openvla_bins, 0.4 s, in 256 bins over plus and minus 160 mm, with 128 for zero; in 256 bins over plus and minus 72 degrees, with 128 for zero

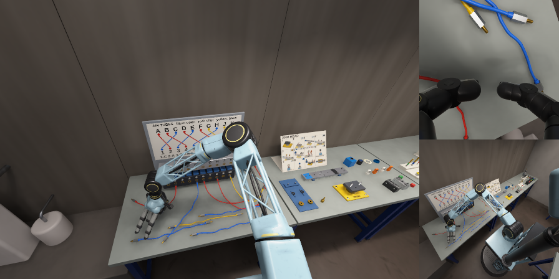R -296 439 948, -10 85 52, -43 44 -79, 19, tips 0 -23 158, 30 124 157, 0 20 160, -30 125 157. Base. Head -9 36. Camera 1009, 0 -81 -58

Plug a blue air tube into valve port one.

76 156 76 136 92 97 32 128 128 128 128 128 128 128 128 128 128 128 128 128 128 128 128 128
